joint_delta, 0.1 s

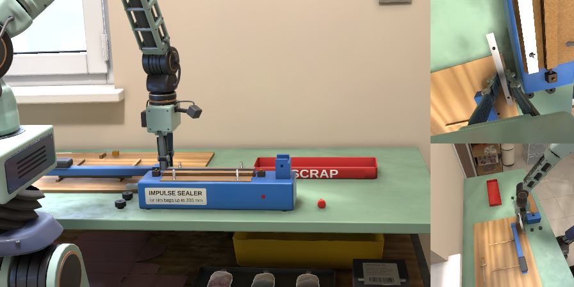R joints 34 50 11 101 -15 31 -103, 476 -216 32, 0 1 -100, -100 1 0, 18. Torso joints 417. Base. Camera -1110 -613 504, 96 17 -23, 16 -99 -5

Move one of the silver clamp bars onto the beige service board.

R500500500501500500499508 B500500500
